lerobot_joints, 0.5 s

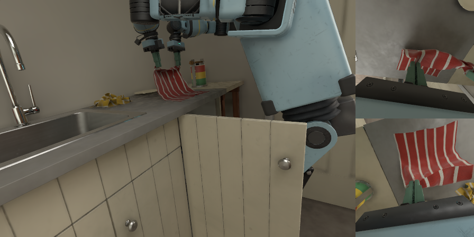R joints 119 26 -92 81 105 -92 -122, 534 -122 1084, -7 9 -99, 6 99 9, 2. L joints 118 15 -90 72 104 -94 55, 543 56 1088, -7 -8 -99, -4 -100 9, 2. Torso joints 468. Base. Camera -70 836 1064, 54 -80 -26, -84 -53 -12
{"right_j1.pos": 119.2, "right_j2.pos": 26.5, "right_j3.pos": -92.4, "right_j4.pos": 80.9, "right_j5.pos": 105.4, "right_j6.pos": -91.8, "right_j7.pos": -121.6, "right_grip.pos": 2, "left_j1.pos": 117.8, "left_j2.pos": 15.5, "left_j3.pos": -89.8, "left_j4.pos": 71.7, "left_j5.pos": 103.9, "left_j6.pos": -93.6, "left_j7.pos": 54.5, "left_grip.pos": 2, "t1.pos": 468.4, "forward.pos": 0.0, "left.pos": 0.0, "turn_left.pos": 0.0}

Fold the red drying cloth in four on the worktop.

{"right_j1.pos": 119.4, "right_j2.pos": 25.5, "right_j3.pos": -95.0, "right_j4.pos": 78.3, "right_j5.pos": 102.4, "right_j6.pos": -87.8, "right_j7.pos": -124.0, "right_grip.pos": 1, "left_j1.pos": 117.8, "left_j2.pos": 13.7, "left_j3.pos": -92.1, "left_j4.pos": 67.9, "left_j5.pos": 101.4, "left_j6.pos": -89.7, "left_j7.pos": 51.5, "left_grip.pos": 0, "t1.pos": 466.7, "forward.pos": 0.1, "left.pos": 0.0, "turn_left.pos": 0.0}
